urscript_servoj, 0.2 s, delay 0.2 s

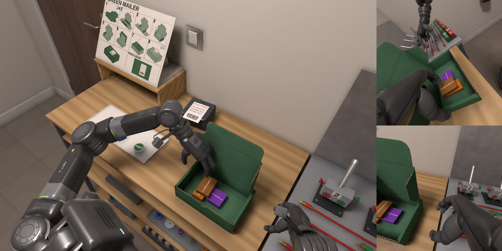R joints 134 68 -102 108 97 -56 55, 553 -237 940, -1 50 -87, 100 -4 -4, 52, tips 15 13 124, 24 81 125, 6 80 125, -10 40 66, -21 39 60. L joints 108 31 -69 84 107 -80 -26, 558 57 933, 1 0 -100, -15 99 0, 74, tips 15 -3 124, 24 -92 125, 6 -92 126, -10 -40 66, -21 -39 60. Torso joints 124. Base. Camera 142 -248 1686, 53 44 -73, 63 -77 0
servoj([2.3304, 1.1865, -1.7842, 1.8922, 1.7012, -0.9821, 0.9653]) # right
rq_move(116) # right
set_thumb([0.015, 0.013, 0.124]) # right
set_index([0.024, 0.081, 0.125]) # right
set_middle([0.006, 0.080, 0.125]) # right
set_ring([-0.010, 0.040, 0.066]) # right
set_little([-0.021, 0.039, 0.060]) # right
servoj([1.8935, 0.5458, -1.2018, 1.4744, 1.8638, -1.3887, -0.4468]) # left
rq_move(57) # left
set_thumb([0.015, -0.003, 0.124]) # left
set_index([0.024, -0.092, 0.125]) # left
set_middle([0.006, -0.092, 0.126]) # left
set_ring([-0.010, -0.040, 0.066]) # left
set_little([-0.021, -0.039, 0.060]) # left
set_torso([0.124])
set_base([0.000, 0.000, 0.0000])

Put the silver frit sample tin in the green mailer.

servoj([2.3284, 1.1864, -1.7850, 1.8908, 1.7014, -0.9805, 0.9636]) # right
rq_move(115) # right
set_middle([0.007, 0.080, 0.125]) # right
set_ring([-0.010, 0.041, 0.066]) # right
set_little([-0.021, 0.039, 0.059]) # right
servoj([1.8688, 0.8361, -1.1757, 1.6447, 1.8222, -1.3741, -0.2936]) # left
rq_move(58) # left
set_little([-0.022, -0.039, 0.060]) # left
